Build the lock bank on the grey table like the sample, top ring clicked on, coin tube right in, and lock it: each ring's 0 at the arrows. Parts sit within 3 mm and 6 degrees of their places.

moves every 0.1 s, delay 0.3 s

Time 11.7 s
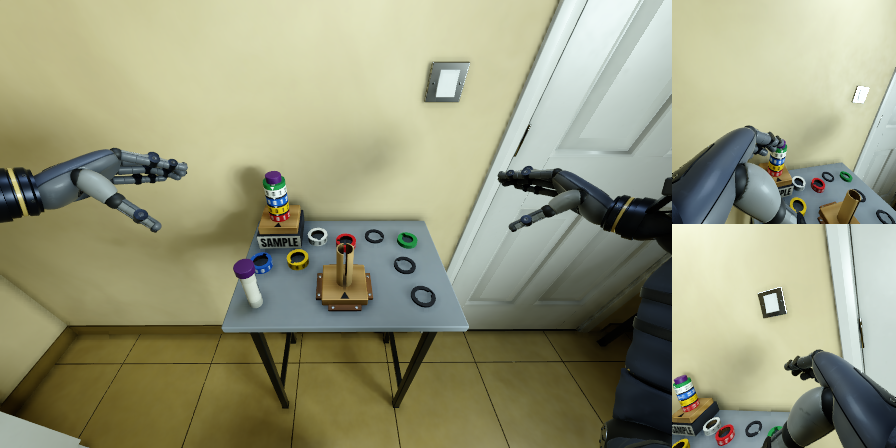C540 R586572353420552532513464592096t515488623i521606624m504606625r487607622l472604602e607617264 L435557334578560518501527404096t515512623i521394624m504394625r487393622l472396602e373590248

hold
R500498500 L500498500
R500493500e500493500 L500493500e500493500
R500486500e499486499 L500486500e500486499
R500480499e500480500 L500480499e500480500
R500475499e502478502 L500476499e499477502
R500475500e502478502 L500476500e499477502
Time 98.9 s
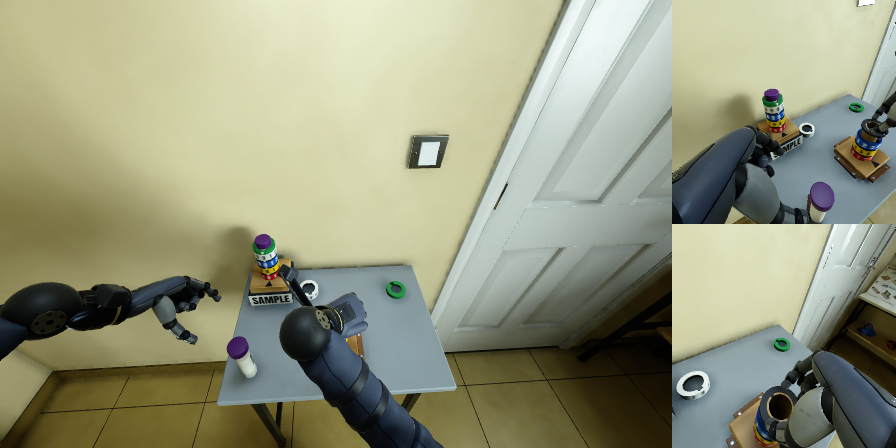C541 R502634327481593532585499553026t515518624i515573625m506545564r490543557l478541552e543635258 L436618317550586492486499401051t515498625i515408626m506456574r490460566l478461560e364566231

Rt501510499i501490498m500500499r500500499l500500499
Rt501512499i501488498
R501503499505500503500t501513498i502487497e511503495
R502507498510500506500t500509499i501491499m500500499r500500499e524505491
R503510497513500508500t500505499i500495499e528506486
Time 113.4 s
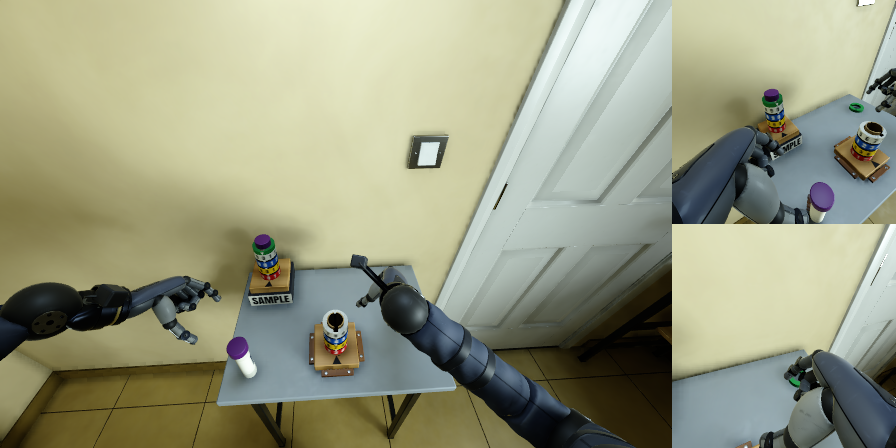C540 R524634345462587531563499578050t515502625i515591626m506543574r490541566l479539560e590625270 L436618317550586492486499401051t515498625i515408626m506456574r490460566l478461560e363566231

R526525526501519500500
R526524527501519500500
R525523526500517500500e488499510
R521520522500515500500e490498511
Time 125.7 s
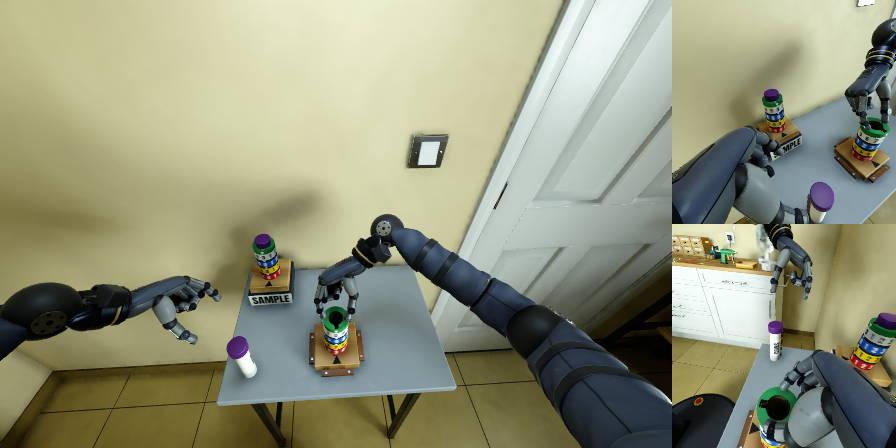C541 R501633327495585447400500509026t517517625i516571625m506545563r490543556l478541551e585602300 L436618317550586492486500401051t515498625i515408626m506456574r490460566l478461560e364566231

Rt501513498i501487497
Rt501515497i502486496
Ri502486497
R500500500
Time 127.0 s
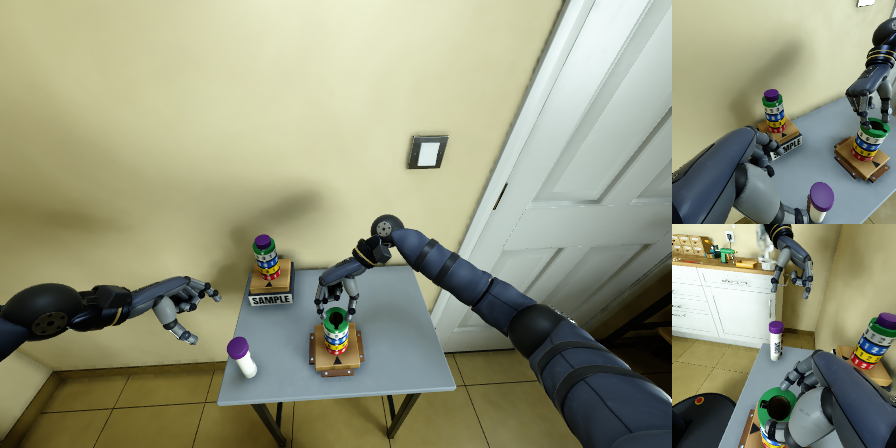C540 R501633327495585447400500509026t516517625i516572625m506545563r490543556l478542551e585601300 L436618317550586493486500401051t515498625i515408626m506456574r490460566l478461560e364566231

Rt499485500i499520500m500501508r500498509l501498507 L505504500501516502500t500497500i500504500
R500500501t499483499i499520499m500500506 L505504500501518502500t500497500i500504500
R500497502t499489499i500509499m500499505r500500502l500500504 L506504500501518501500t500497500
R501492505t500497500i500502500r500500501 L506504499501518501500t500501500i500501500
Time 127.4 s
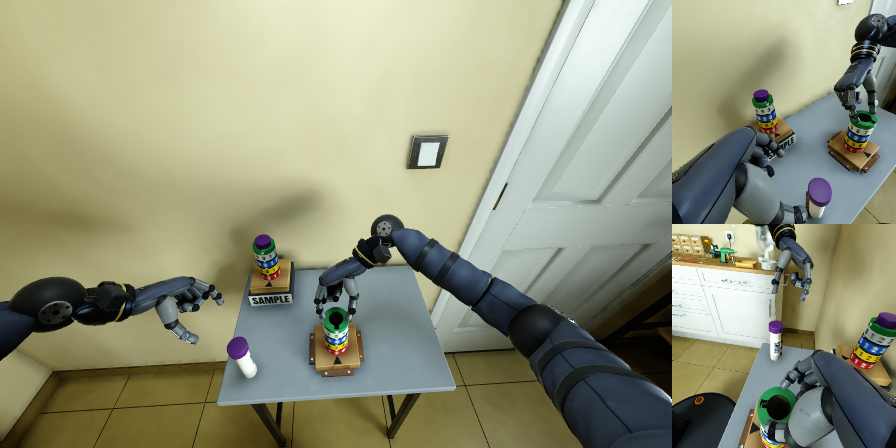C540 R501633327495585447400500509033t516514625i515579626m506544568r490541561l479539554e585601300 L437620317547587486472500404045t515494625i515413626m506456574r490460566l478461560e364570232

R501488509t500501500 L506504499501518502500t500496500i500505500m500500499r500500499l501500499
R506488509499502500500 L506504499501518502500t500501500i499500500m500501500r500500501l501500500
R517492504500508500500 L506504499501518502500t500496500i500504500m500500499r500500499l500500499
R528497499501514500500 L506504498501517502500t500499500i500498500m500500501r500500501l500500501
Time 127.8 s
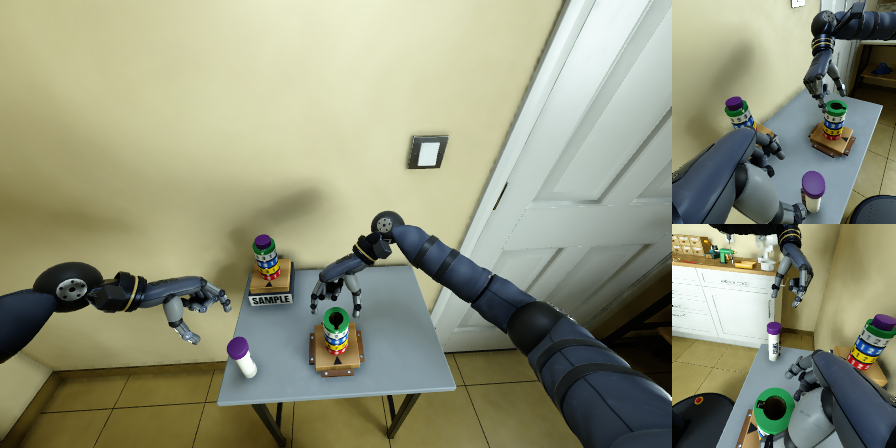C540 R501631329495585447400500509053t515500624i515592625m506544574r490540565l479539559e585601301 L439621316539589476447500415041t515492625i515416626m506456574r490460566l478461560e367581238

R535499497501517500500 L507504498501517501500
R537499496500518500500 L507504498501518501500
R536499496500518500500 L506505498501518501500
R536499496500518500500 L505505499502517501500l500500499
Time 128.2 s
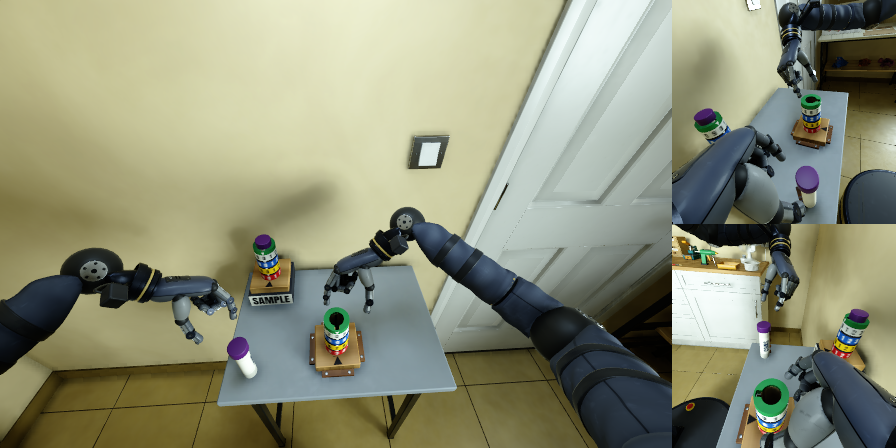C541 R510628331487585449403500524051t515502624i515592625m506544575r490540566l479539559e593600298 L441623315529590468426500433037t515489625i515418626m506456574r490460566l479461560e371588245

R536499496500518500500 L506504499502517501500
R536499496500518500500e536485467 L506503498502518501500
R536499496500518500500 L506504497501518501500
R536498496500518500500 L506504498501518501500
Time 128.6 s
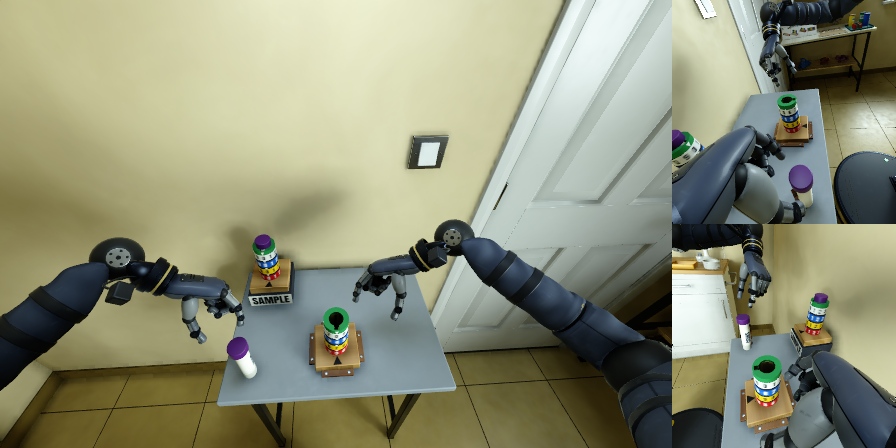C541 R525627329474585455414500550051t515502624i515592625m506544575r490540566l479539559e611598284 L444625314518591463410500456038t515490625i515417626m506456575r490460567l479461560e376593253

R536499496500518499500 L505504498502518501500
R536499495500519499500 L505505498502517500500
R536499495501519500500 L506504498502517500500
R535499496501518500500 L506504497502518500500
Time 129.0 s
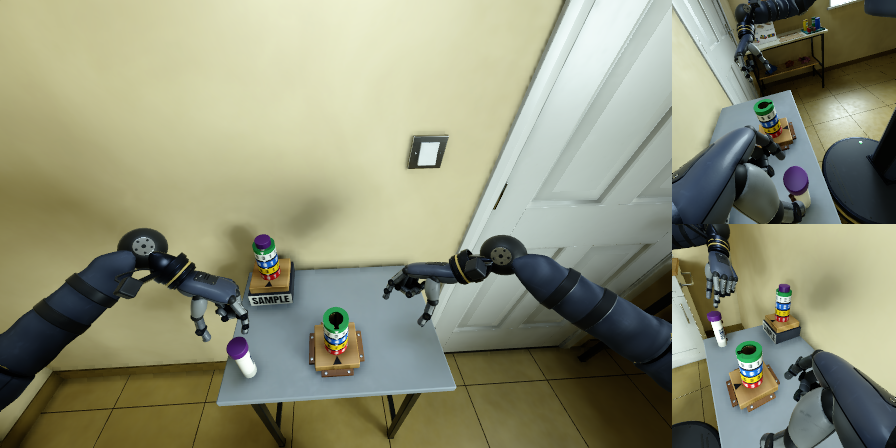C541 R541626328463586465431500573051t515502624i515592625m506544575r490540566l479539559e626590269 L446627313506592462402500482038t515490625i515417626m506456575r490460567l479461559e381597261

R535499496500518499500 L506504497502518500500
R533499496500517499500 L505504498502516500500
R527499496500514500500 L504504498501514500500
R519499497500510500500 L502503498501510500500
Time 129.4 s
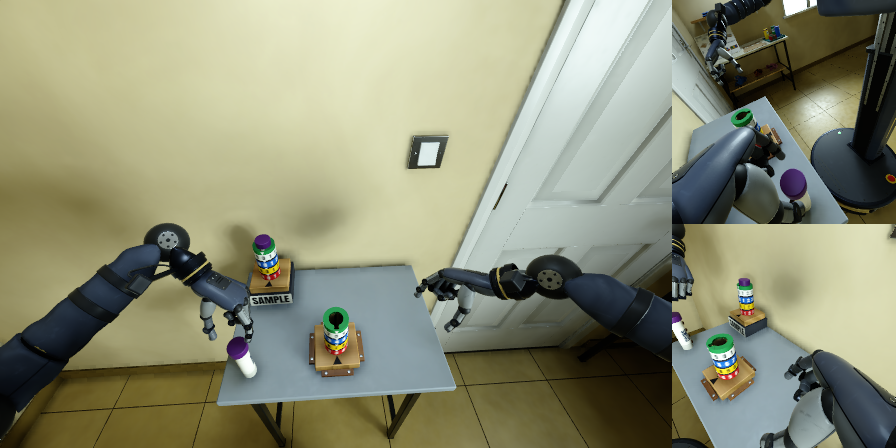C540 R557626327455586478455499589051t515502624i515592625m506544575r490540566l479539559e636576254 L448629312497593464400500510038t515490625i515417626m506456575r490460567l479461559e386598268

R509500499 L501501500
L500500500500501500500
R500500500 L500500500
hold
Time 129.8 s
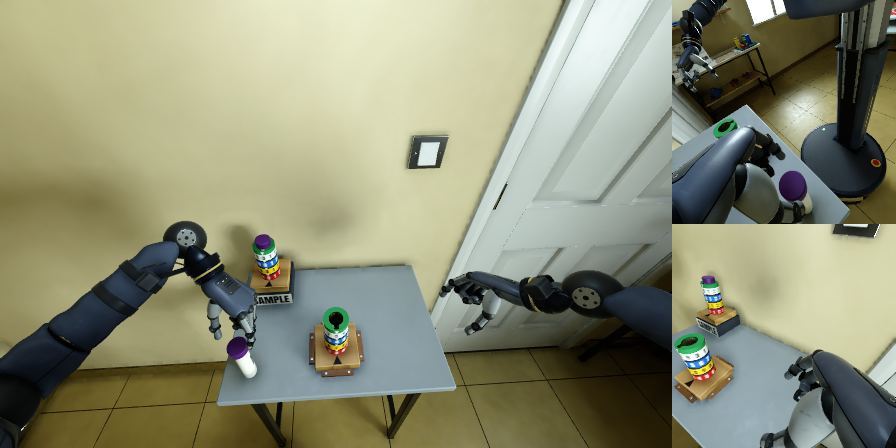C540 R567626326452587487473499596051t515502624i515592625m506544575r490540566l479539559e640559247 L449631312490594468404500528038t515490625i515417626m506456575r490460567l479461559e390599273

hold
L500507500
L500514500
L500515500
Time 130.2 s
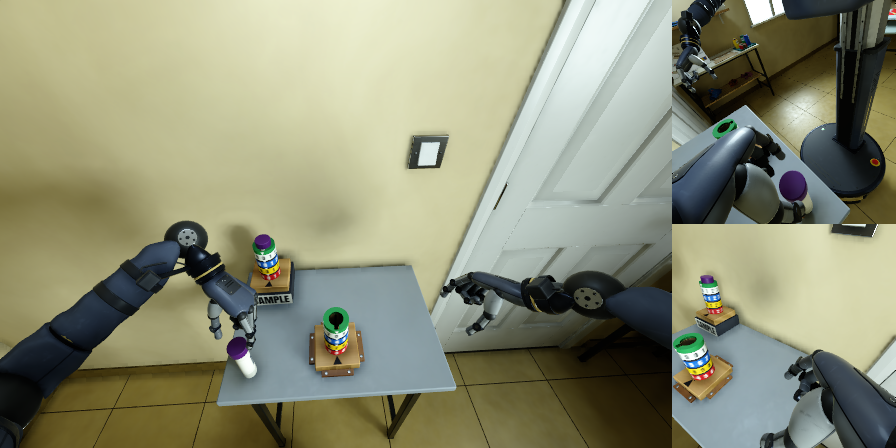C541 R567626326452587487472499596051t515502624i515592625m506544575r490540566l479539559e640558246 L449631312490594467404500528038t515490625i515417626m506456575r490460567l479461559e390599273

L500512500
L500508500
L500505500
L500503500
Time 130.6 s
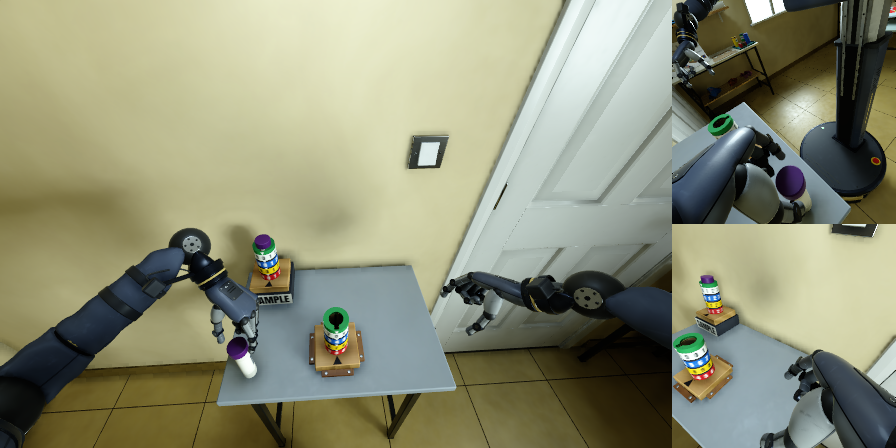C541 R567626326452587487472499596051t515502624i515592625m506544575r490540566l479539559e640558246 L449636312490594467404500528038t515490625i515417626m506456575r490460567l479461559e391601272

hold
hold
hold
Lt500493500i500508500
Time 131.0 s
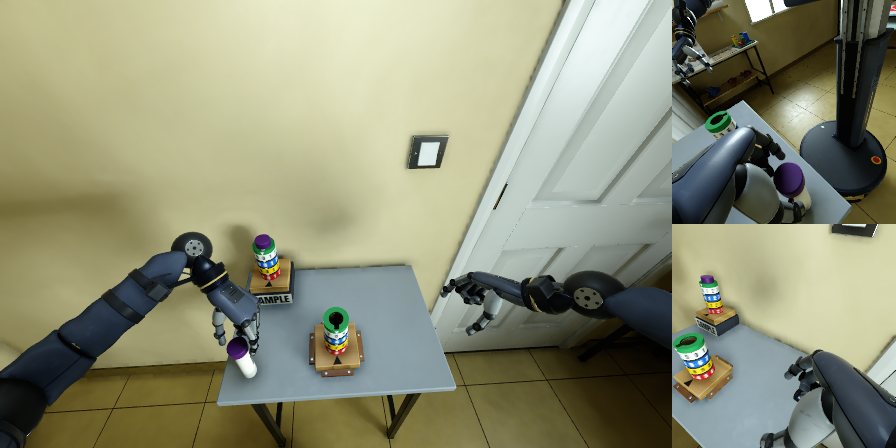C540 R567626326452587487472499596051t515502624i515592625m506544575r490540566l479539559e640558246 L449638312490594467404500528038t515490625i515417626m506456575r490460567l479461559e391602272

Lt500489500i500512500
Lt500489500i500512500
Lt500490500i500512500
Lt500501499i500503499
Lt500494498i501509498m500500498r500500498l500500499
Lt501485496i502515495m500500497r500500497l500500497
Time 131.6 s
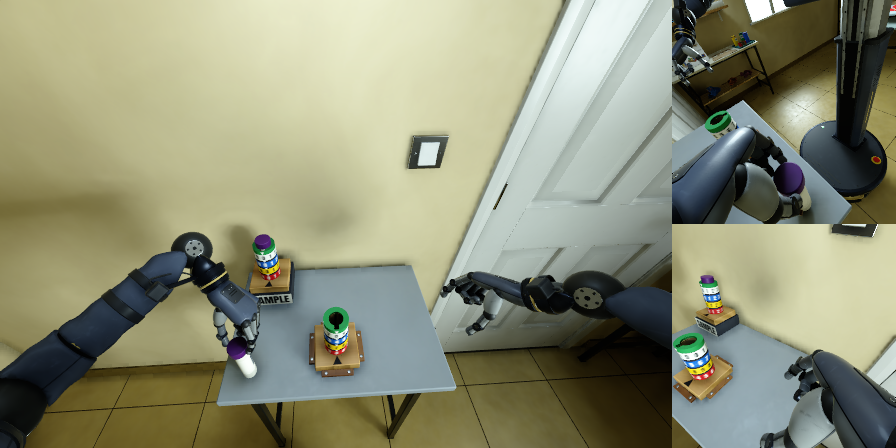C540 R567626326452587487472499596051t515502624i515592625m506544575r490540566l479539559e640558246 L449638312490594467404500528024t515481625i515427626m506456575r490460567l479461559e391602272

Lt502479495i503519495m500500497r500500497l501500497
L500497499m500500497r500500497
L500491499t502479495m500500497r500500497l501499498
L502487501500496500500i502519495m500500497r500500497l500499498
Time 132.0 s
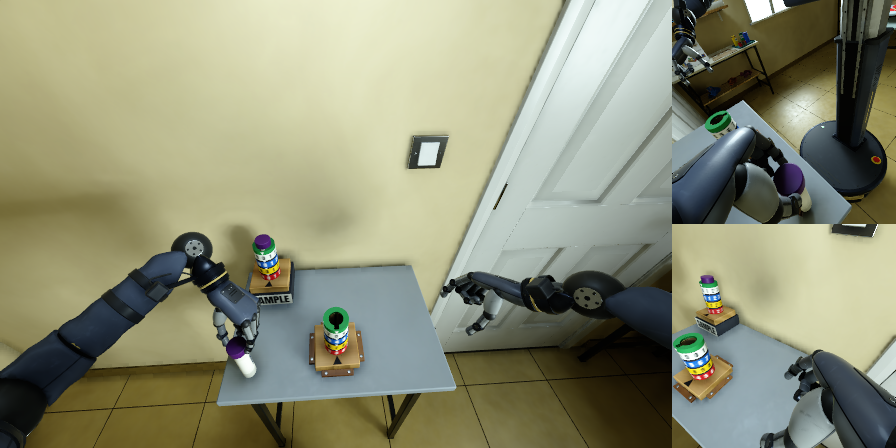C541 R567626326452587487472499596051t515502624i515592625m506544575r490540566l479539559e640558246 L449638312490594467404500528023t515481624i515430625m506456573r490460565l478461558e391602272

L505486503500490500500m500500497r500500497l500500498e494494499
L508485503501486501500t502480496m500500497r500500497l500500498
L508483503501483501500
L509483504501482501500m500500497r500499498l500499498
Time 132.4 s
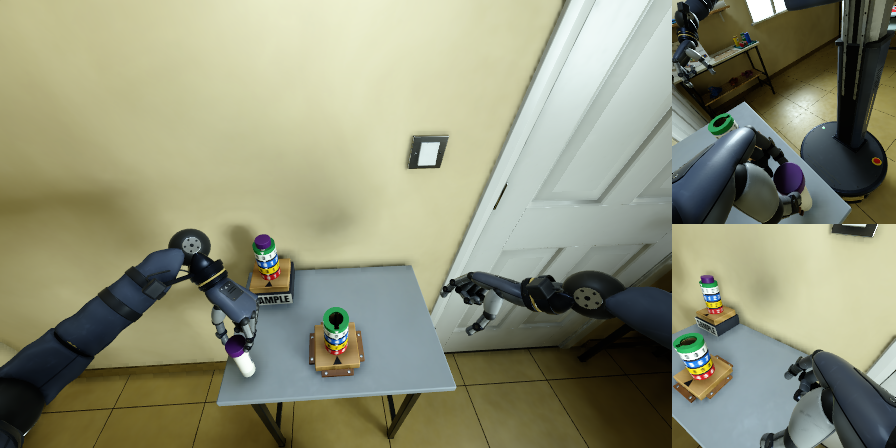C540 R567626326452587487472499596051t515502624i515592625m506544575r490540566l479539559e640558246 L449635312491594467403500526021t515479624i516430625m506456569r490460561l479460555e390601272

L509483504501481501500
L510483504500481501500
L510483504500482501500m500499498r499499499l500499499
L509483504501482501500
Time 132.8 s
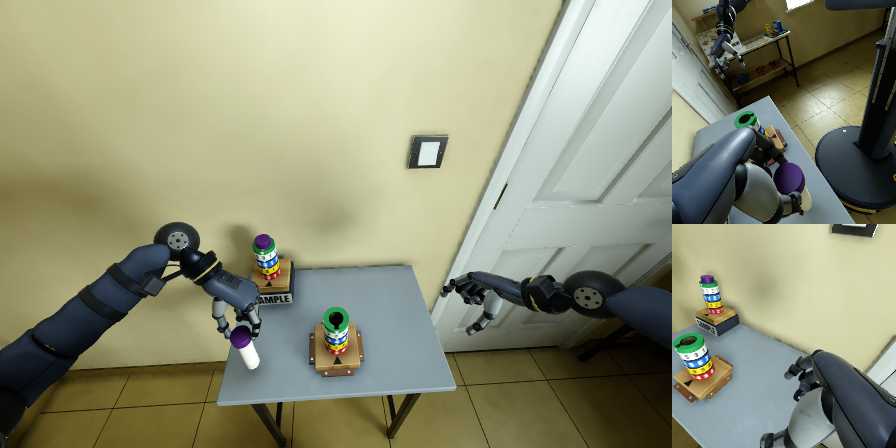C540 R567625326452587487472499596051t515502624i515592625m506544575r490540566l479539559e640558246 L453628314498594467400498501021t515479624i515430625m506456566r490460558l479460553e387598270

L509483503501482501500
L510483503500482501500r500499499
L510483504500481501500
L509483504500481501500
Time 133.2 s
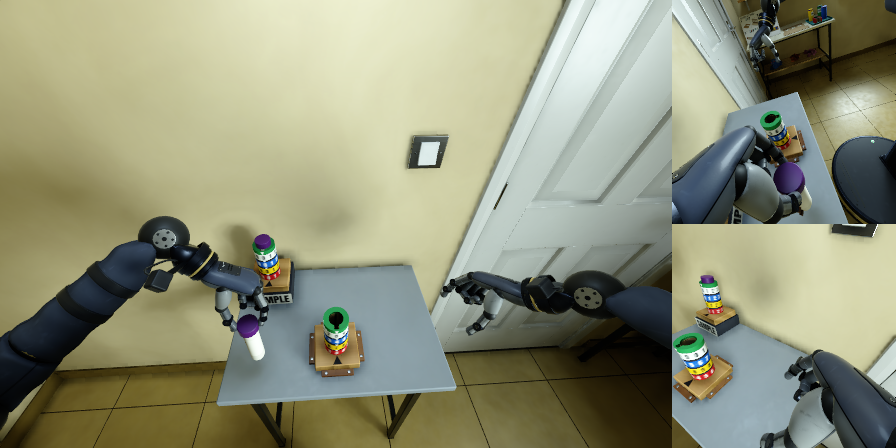C541 R567625326452587487472499596051t515502624i515592625m506544575r490540566l479539559e640558246 L458620315505595468404496473022t515479624i515430625m506455563r490458557l478458551e385597268

L509483503500482502500
L510483503500482502500
L510483503500482501500
L510483503500482501500
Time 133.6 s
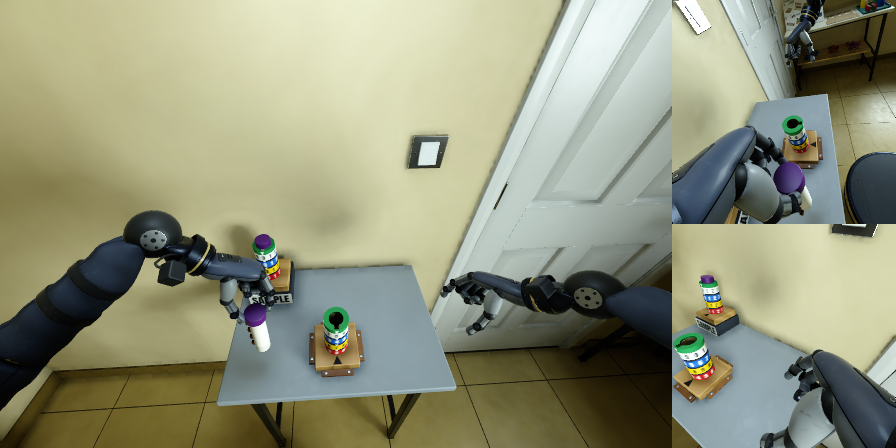C541 R567625326452587487472499596051t515502624i515592625m506544575r490540566l479539559e640558246 L463612317512595471416494447022t515479624i515430625m506455563r490458556l478458551e383594268

L510483503500481501500
L509484503499481501500
L509483503499482501500
L511484504499482502500
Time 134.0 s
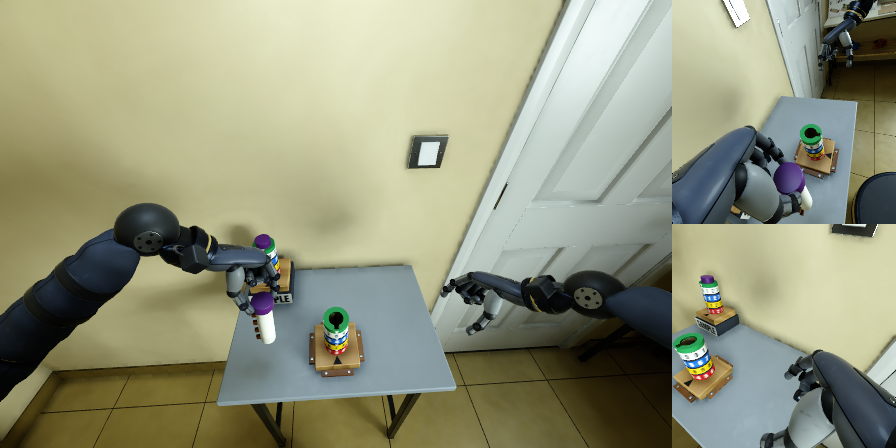C540 R567625326452587487472499596051t515502624i515592625m506544575r490540566l479539559e640558246 L467605319517595475434493425022t515479624i515430625m506455563r490458556l478458551e384592271

L512486504499482502500
L512490504499482501500
L513493504499482501500
L515497505499482501500
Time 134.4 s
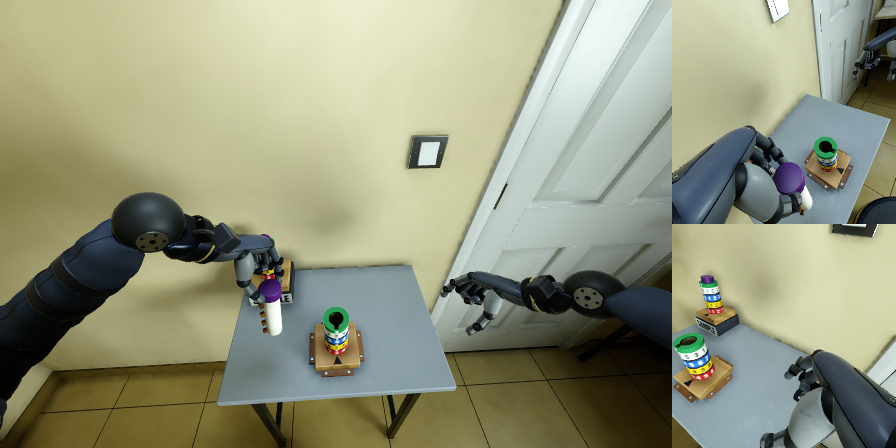C540 R567625326452587487472499596051t515502624i515592625m506544575r490540566l479539559e640558246 L472598321522595480458491410022t515479624i515430625m506455563r490458556l478458551e388590278

L516500506499481501500
L517502506499481501500e518489520
L518504506499482501500e514479520
L518505506499482501500e515477520
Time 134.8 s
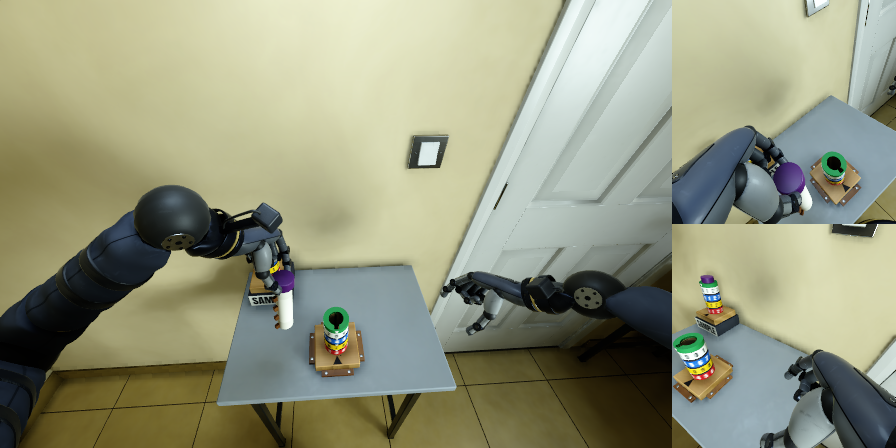C540 R567625326452587487472499596051t515502624i515592625m506544575r490540566l479539559e640558246 L477594323525595484481489402022t515479624i515430625m506455563r490458556l478458551e395588287

L518504505499482501500e518477520
R500500500 L518504506499482500500e520476519
L518505506499482500500e522476518
L518505506498482500500e524476517
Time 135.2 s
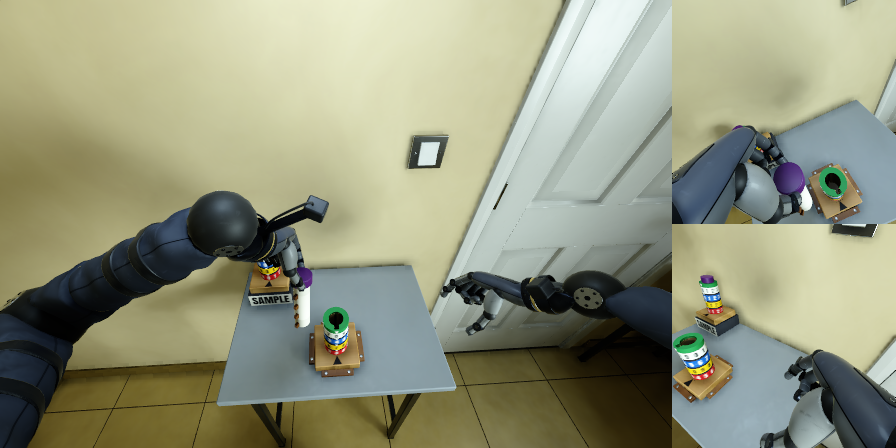C541 R567626326452587487472499596051t515502624i515592625m506544575r490540566l479539559e640558246 L486596326528596491514487402022t515479624i515430625m506455563r490458556l478458551e403582296

L517504506498481500500e527475516
L516504505499483500500e524478513
L513503504499487500500e519482509
L508501503499491500500e515486506
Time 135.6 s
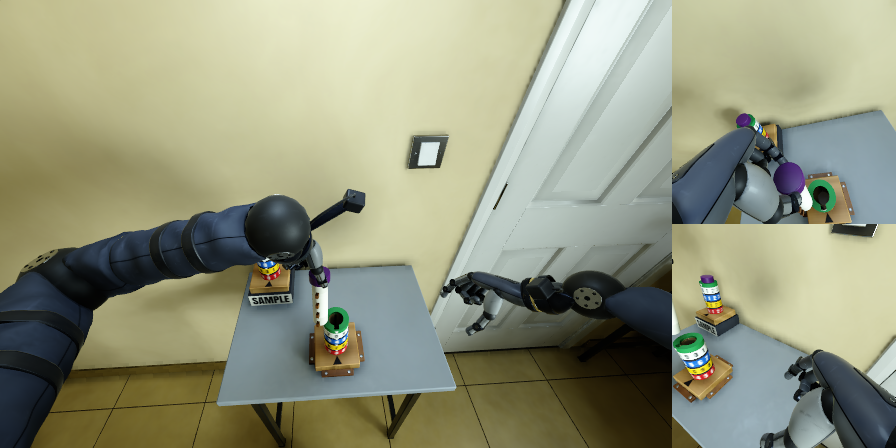C541 R567626326452587487472499596051t515502624i515592625m506544575r490540566l479539559e640558246 L493598329529596497537486408022t516479624i515430625m506455563r490458556l478458551e413571304

L503500501
hold
hold
hold
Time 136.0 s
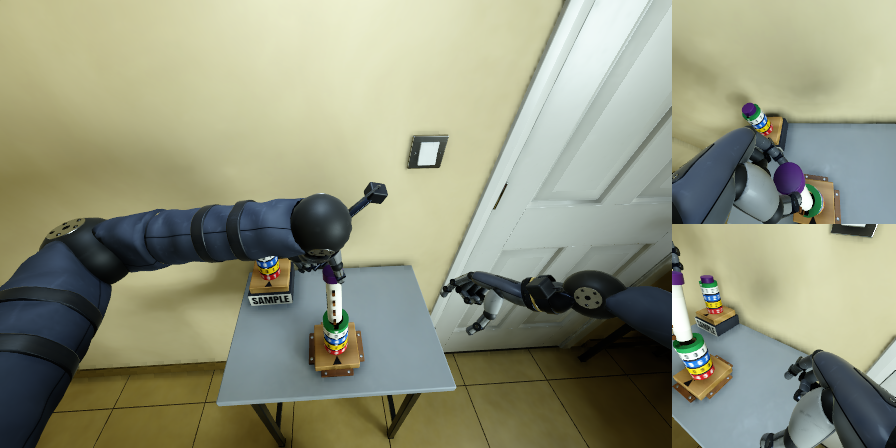C540 R567625326452587487472499596051t515502624i515592625m506544575r490540566l479539559e640558246 L500600331529596502558484420022t516479624i515430625m506455563r490458556l478458551e421562308

L501503501499493502500e510492503
L502505502498488504500e517485505
L502504502499492503500e511486504
L500503501500497501500e503491501
